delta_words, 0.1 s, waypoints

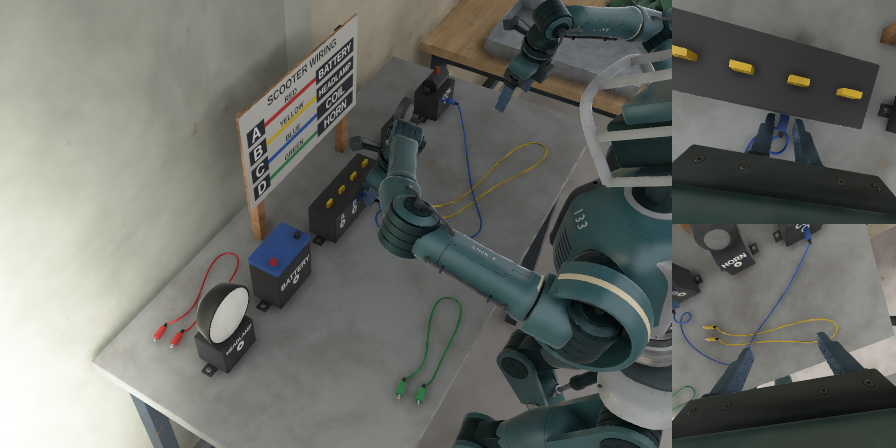R 384 913 1230, -16 98 15, 68 0 74, 88. L 79 1084 1093, -26 95 17, 53 -1 85, 25. Base. Camera 1133, 0 73 68, 100 0 0

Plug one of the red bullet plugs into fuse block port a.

R left 1 down 1 tipaway 0 L right 6 up 18 near 5 tipnear 1 B500500500
